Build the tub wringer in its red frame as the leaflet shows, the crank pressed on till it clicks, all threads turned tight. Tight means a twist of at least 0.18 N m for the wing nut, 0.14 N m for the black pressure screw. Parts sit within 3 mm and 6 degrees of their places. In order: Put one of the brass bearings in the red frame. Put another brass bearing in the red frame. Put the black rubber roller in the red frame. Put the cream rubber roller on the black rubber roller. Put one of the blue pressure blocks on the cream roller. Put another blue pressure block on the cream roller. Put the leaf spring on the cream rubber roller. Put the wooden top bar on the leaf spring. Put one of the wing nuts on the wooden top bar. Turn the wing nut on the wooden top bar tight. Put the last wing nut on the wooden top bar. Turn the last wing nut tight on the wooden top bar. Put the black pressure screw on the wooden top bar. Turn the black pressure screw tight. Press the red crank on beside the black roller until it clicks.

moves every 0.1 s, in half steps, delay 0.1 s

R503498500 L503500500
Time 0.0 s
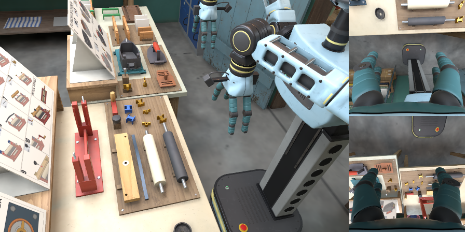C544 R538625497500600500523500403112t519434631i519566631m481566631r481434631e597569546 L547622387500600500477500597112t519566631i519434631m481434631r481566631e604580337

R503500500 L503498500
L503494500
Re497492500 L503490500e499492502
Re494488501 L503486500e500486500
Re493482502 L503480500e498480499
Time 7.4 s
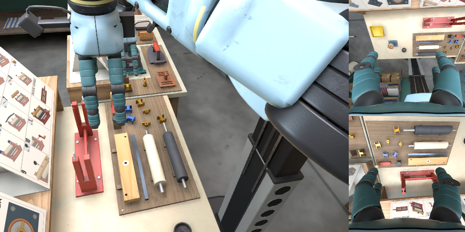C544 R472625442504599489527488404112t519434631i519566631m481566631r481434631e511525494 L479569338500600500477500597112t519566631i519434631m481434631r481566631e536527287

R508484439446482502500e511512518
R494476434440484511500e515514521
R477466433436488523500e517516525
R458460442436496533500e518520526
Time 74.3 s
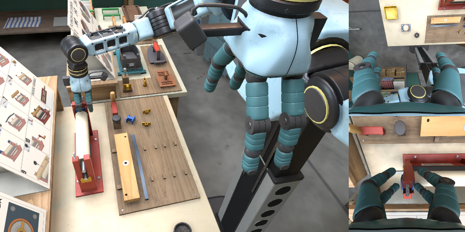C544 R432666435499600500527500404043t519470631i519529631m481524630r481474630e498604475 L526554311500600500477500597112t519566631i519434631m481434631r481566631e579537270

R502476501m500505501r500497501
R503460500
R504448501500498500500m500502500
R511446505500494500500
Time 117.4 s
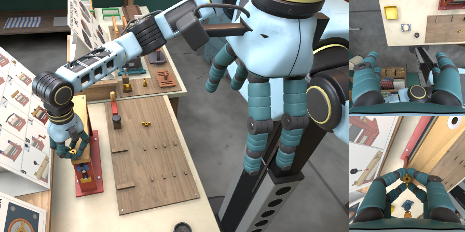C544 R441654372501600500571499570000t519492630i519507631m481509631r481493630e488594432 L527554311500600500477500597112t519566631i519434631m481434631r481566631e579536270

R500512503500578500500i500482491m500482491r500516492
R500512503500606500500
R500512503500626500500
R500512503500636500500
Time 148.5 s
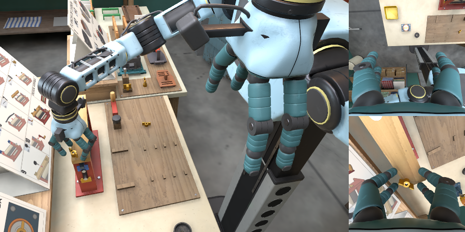C544 R442657374500600499600500498041t518476630i519533631m481530631r481477630e488596436 L527555310500600500477500597112t519566631i519434631m481434631r481566631e579536270

Ri500495500m500499500
Rt500488502i500496500m500502500
Rt500494501i500494500m500502500
Rt500507500i500498499m500493500r500506500
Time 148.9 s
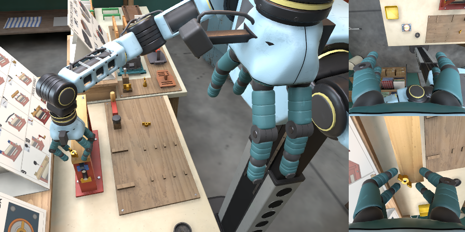C544 R441657373501600498600499509046t519472631i519534632m481529631r481474631e487596437 L527555310500600500477500597112t519566631i519434631m481434631r481566631e579535271

Rt500512500i500499499m500488500r500512500
Rt500513500i500499499r500512500
Rt500508500m500486499
R492506534504498501500t500506500m500484498r500505500
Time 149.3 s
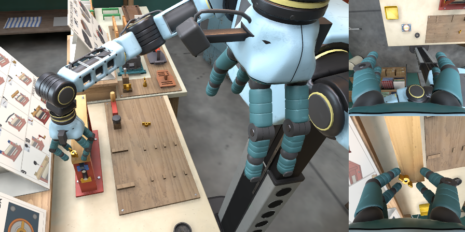C544 R442656373501600498600499508036t519482631i519534631m481529633r481482631e487596437 L527555310500600501477499597112t519566631i519434631m481434631r481566631e579535271

R492506534t500505498i500492499m500487496r500507497
Rt500516492i500472492m500468487r500524488
R500500510500500500500t500529483i500454479m500450471r500539472
Rt500536475i500450467m500441456r500542462
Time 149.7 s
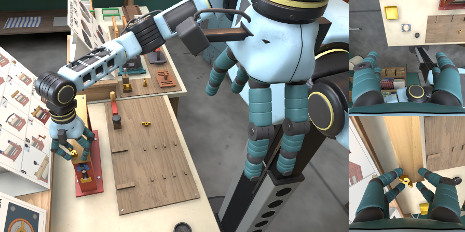C544 R441656373501600497600499507018t519485631i519520629m481529633r481497626e487596438 L527555310500600501477499597112t519566631i519434631m481434631r481566631e579535271

Ri500467476r500527474
Rt500526481i500475482m500453460r500521481
Ri500476484r500521483
Rt500525483i500477485m500454462r500520484
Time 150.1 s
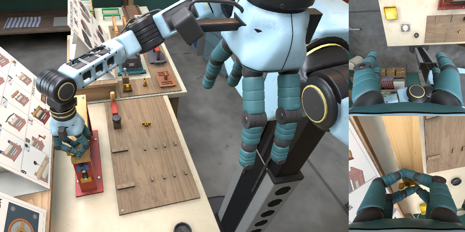C544 R441656376501600496600499507000t519496626i519503621m481516630r481510618e488596437 L526554313500600500477500597112t519566631i519434631m481434631r481566631e578536271

Rt500523484i500478486m500456464r500519485
R500496500t500512492i500488494m500466478r500507495
R502496501t500493501i500507504m500490495r500484507
R501494498502500501500t500479504i500521508m500508501r500468511
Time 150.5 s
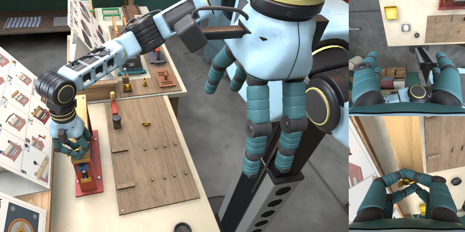C544 R441656374501600497600499507000t519496627i519504622m481515631r481509619e488595436 L526555311500600500477500597112t519566631i519434631m481434631r481566631e579537270

R503492492503500502500t500479504i500522508m500511501r500470510
R503492490t500485503i500517506m500513503r500478506
R503492490503500502500r500485503
R502494494504500501500t500499500i500502501r500495501
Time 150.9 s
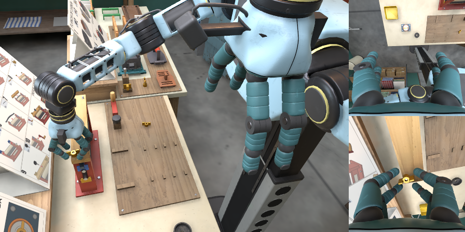C544 R441655372500600499600500507032t519475631i519524630m481522631r481479630e488594434 L527554311500600500477500597112t519566631i519434631m481434631r481566631e579537270

R502494497t500501500m500501500r500499501
hold
Ri500499500
R502498501r500501500
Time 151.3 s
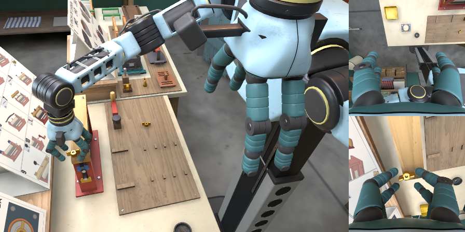C544 R441654371500600501600500507033t519476631i519525631m481524632r481476631e488594432 L526554311500600500477500597112t519566631i519434631m481434631r481566631e579536270

hold
Rt500501500i500499500m500499499r500501500
hold
hold
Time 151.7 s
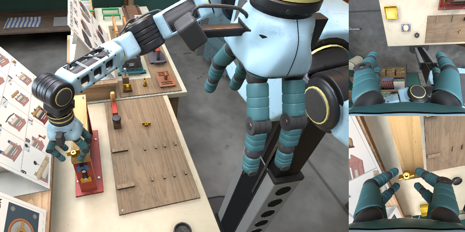C544 R441654371500600501600500507031t519477631i519524631m481523631r481477631e488593432 L526554311500600500477500597112t519566631i519434631m481434631r481566631e579537270

Rt500495500i500504500m500505500r500495500
R502500504500498500500t500495500
R503500502500494500500
R503498502500488500500r500498500
R505498504499476502500
